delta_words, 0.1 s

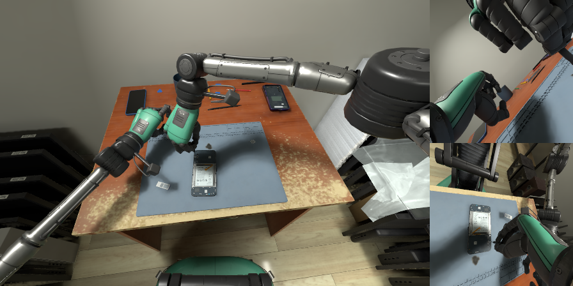R -64 416 306, 11 97 23, -53 25 -81, 0, tips 14 34 125, 20 47 121, 4 48 119, -9 33 67, -19 34 62. L -160 434 426, 24 63 73, -37 76 -53, 10, tips 17 -29 107, 18 -65 108, 7 -44 74, -10 -41 65, -21 -40 59. Base. Head 0 44. Camera 1259, 0 80 60, 100 0 0

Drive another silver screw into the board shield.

R right 0 cw 5t500503499i499499499m500498499r500499501l500500500 L right 0 tipaway 0 close 1i500500500m500500500r500500500l500500500 B500500500 E500500
